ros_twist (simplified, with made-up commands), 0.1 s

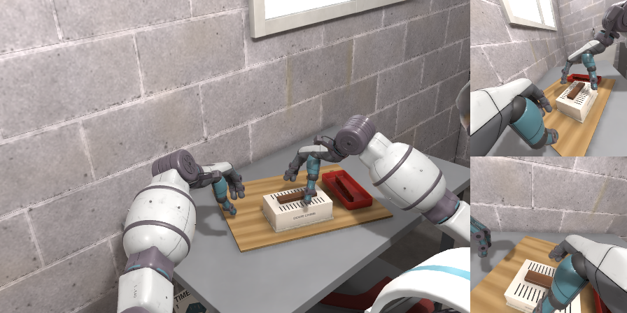R 828 -187 966, 11 39 -91, 96 -27 1, 116, tips 21 -9 153, 30 126 155, 5 129 155. L 855 18 981, -10 -36 -93, -65 73 -21, 41, tips 22 -27 154, 30 -89 154, 5 -89 154. Camera -62 528 1645, 78 -44 -45, -52 -85 -7

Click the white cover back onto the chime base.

right_twist: {linear: {x: -0.111, y: -0.105, z: 0.126}, angular: {x: -0.18, y: -0.32, z: -0.05}}
right_gripper: {position: 0.119}
right_thumb: {thumb_x: 0.000, thumb_y: 0.000, thumb_z: 0.000}
right_index: {index_x: 0.000, index_y: 0.000, index_z: 0.000}
right_middle: {middle_x: 0.000, middle_y: 0.000, middle_z: 0.000}
left_twist: {linear: {x: 0.000, y: -0.001, z: 0.000}, angular: {x: 0.00, y: 0.00, z: 0.00}}
left_gripper: {position: 0.041}
left_thumb: {thumb_x: 0.000, thumb_y: 0.000, thumb_z: 0.000}
left_index: {index_x: 0.000, index_y: 0.000, index_z: 0.000}
left_middle: {middle_x: 0.000, middle_y: 0.000, middle_z: 0.000}
